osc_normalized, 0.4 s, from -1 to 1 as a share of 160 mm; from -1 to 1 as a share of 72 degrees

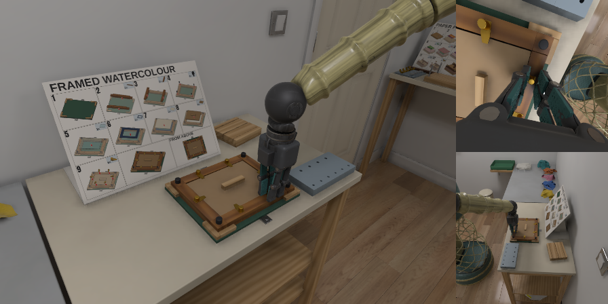R 650 -167 848, 0 0 -100, -100 4 0, 19. Camera 289 323 1316, 63 -58 -52, -65 -76 5

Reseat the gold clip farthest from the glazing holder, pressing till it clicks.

[0.000, -0.007, 0.043, 0.000, 0.000, -0.001, 0.59]
